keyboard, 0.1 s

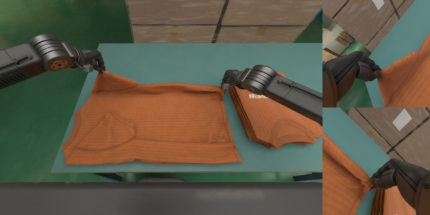R 276 471 403, 0 99 12, 1 -12 99, 0, tips 14 37 104, 19 43 106, 3 40 105, -11 38 102, -23 40 92. L -239 393 422, 4 99 14, -27 14 -95, 0, tips 12 -34 105, 18 -45 106, 3 -40 105, -11 -38 102, -23 -39 91. Base. Head 0 58. Camera 546, 0 85 53, 100 0 0

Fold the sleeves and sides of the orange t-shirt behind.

R> r1 s5 i1 L> r2 s12 i1 e1
